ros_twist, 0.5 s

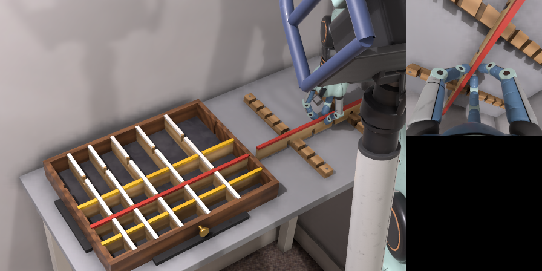R 427 -239 52, -1 0 -100, 100 -4 -1, 19, tips 0 -18 146, 15 9 146, -15 9 147. Base. Camera -369 746 1137, 57 -44 -69, -58 -81 3

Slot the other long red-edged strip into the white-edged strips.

twist: {linear: {x: 0.000, y: 0.001, z: -0.009}, angular: {x: 0.00, y: 0.00, z: 0.00}}
gripper: {position: 0.009}
thumb: {thumb_x: 0.000, thumb_y: -0.003, thumb_z: 0.000}
index: {index_x: 0.002, index_y: 0.001, index_z: 0.001}
middle: {middle_x: 0.010, middle_y: -0.006, middle_z: 0.001}
cmd_vel: {linear: {x: 0.000, y: 0.000}, angular: {z: 0.000}}
